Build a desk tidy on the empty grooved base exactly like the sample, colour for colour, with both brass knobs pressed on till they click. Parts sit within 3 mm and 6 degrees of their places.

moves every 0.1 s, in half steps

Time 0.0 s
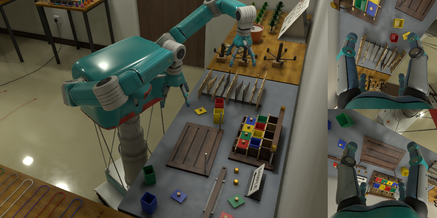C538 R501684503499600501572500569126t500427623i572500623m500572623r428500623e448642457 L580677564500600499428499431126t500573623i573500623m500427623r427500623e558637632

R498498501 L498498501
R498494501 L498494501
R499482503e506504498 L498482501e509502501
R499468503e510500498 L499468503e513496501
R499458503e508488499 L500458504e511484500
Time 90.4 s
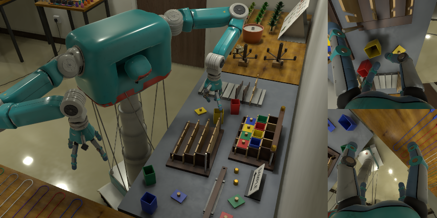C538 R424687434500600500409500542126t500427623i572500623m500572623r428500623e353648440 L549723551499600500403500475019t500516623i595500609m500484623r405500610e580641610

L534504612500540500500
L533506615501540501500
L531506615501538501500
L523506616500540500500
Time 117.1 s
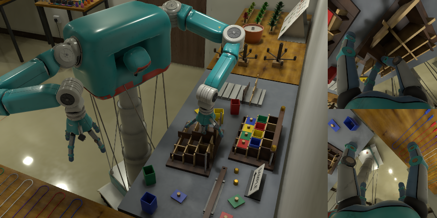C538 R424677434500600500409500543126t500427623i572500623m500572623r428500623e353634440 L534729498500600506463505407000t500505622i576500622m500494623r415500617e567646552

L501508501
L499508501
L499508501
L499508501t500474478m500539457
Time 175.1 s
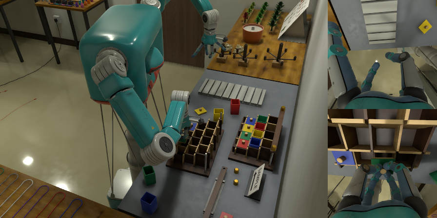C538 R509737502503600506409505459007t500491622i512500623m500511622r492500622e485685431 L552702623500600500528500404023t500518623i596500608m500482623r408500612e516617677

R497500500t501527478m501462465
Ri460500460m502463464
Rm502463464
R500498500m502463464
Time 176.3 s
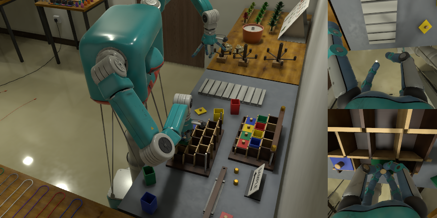C538 R511740501503600507409506459007t500491622i512500623m500511622r492500622e484685430 L552702623500600500528500404023t500518623i596500608m500482623r408500612e516617677

R501506499t501527478m502463465
R499504499t501527478m502463465
R497500497t501527478m502463465
R497500497t501527478m502463465
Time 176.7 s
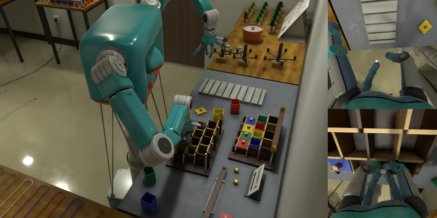C538 R511741501503600507409506459007t500491622i512500623m500511622r492500622e483685430 L552702623500600500528500404023t500518623i596500608m500482623r408500612e516617677

R497502500496500501500t501527478m502463465
R499504501491500503500t501527478m502463465
R501504504491500503500t501527478m502463465
R501504504494500503500t501527478m502463465
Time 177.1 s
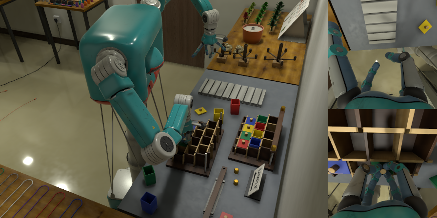C538 R511742501501600502409502459007t500491622i512500623m500511622r491500622e485685432 L552702623500600500528500404023t500518623i596500608m500482623r408500612e516617677

R500500503496500501500t501527478m502463465
Rt501518488i472501479m502474481r526501481
Rt500503499i494500498m500495498r505500498
Rt500499500i501500500m500501500r499500500
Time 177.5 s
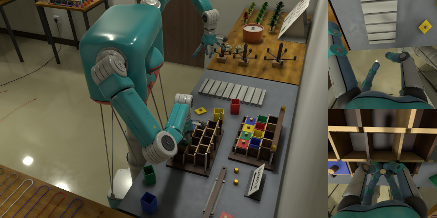C538 R511743501501600500409501459008t500490622i512500623m500511622r491500623e486686433 L552702623500600500528500404023t500518623i596500608m500482623r408500612e516617677

Rt500498500i502500500m500502500r498500500
Rt500497499i503500499m500503499r498500499
Rt500497499i504500499m500503499r498500499
Ri504500500r498500499
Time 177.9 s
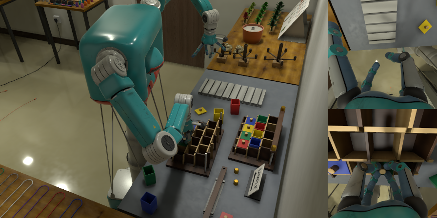C538 R511743501501600501409501459015t500487622i513500622m500515622r487500623e486686433 L552702623500600500528500404023t500518623i596500608m500482623r408500612e516617677

Ri505500501m500501500
hold
Ri506500501m500499500
Ri506500502
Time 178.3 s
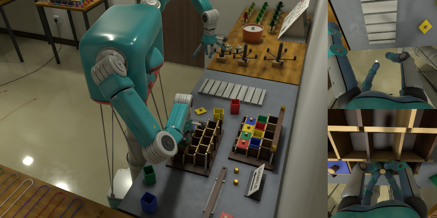C538 R511742501501600500409501459017t500485622i515500621m500515622r486500622e486686433 L551702623500600500528500404023t500518623i596500608m500482623r408500612e516617677

Ri506500502
hold
R500498500t500497501i509500503m500503501r496500501
R500492500t500496501i510500503m500504501r495500501
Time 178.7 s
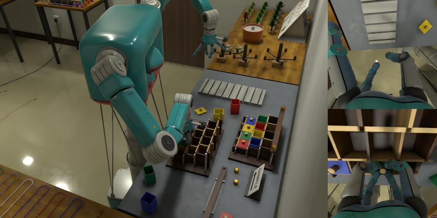C538 R511742501501600500409501459017t500485622i516500622m500515622r486500622e486686433 L551702623500600500528500404023t500518623i596500608m500482623r408500612e516617677

R500482500t500494501i512500502m500506501r493500501
R501470499i511500501
R502460496t500497500
R505454485i501500500
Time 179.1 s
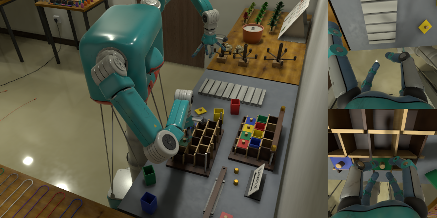C538 R512736500501600501409501459028t500479623i528500624m500521623r479500623e487684432 L552702623500600500528500404023t500518623i596500608m500482623r408500612e516617677

R509452466501502501500i495500499
R518456441501504501500i494500499m500501500
R528460419i495500499
R532460403499504501500
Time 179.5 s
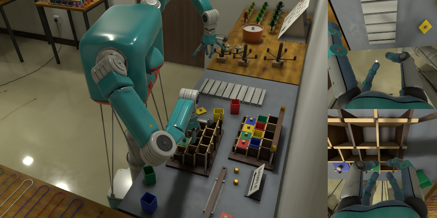C538 R517726486501600501408501461029t500479623i523500623m500522623r479500623e485675422 L552702623500600500528500404023t500518623i596500608m500482623r408500612e516617677

R534464396499504501500
R535470395500504500500
R537478393500504500500
R537492391500504500500
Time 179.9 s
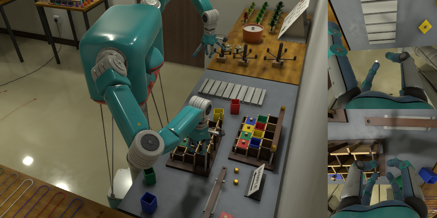C538 R524721466501600501407501463030t500479623i522500623m500522623r479500623e477663410 L552702623500600500528500404023t500518623i596500608m500482623r408500612e516617677

R535508392499504501500
R535524395499504501500
R534534396500504500500
R534540396499504499500
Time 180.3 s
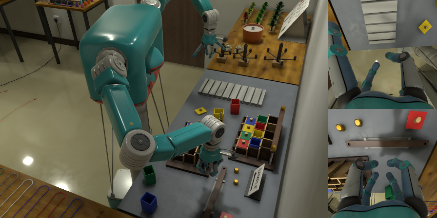C538 R533727440500600501406500466030t500479623i522500623m500522623r479500623e471658406 L552702623500600500528500404023t500518623i596500608m500482623r408500612e516617677

R534542396499504499500
R534544399500504500500
R532542403
R531538410499502499500
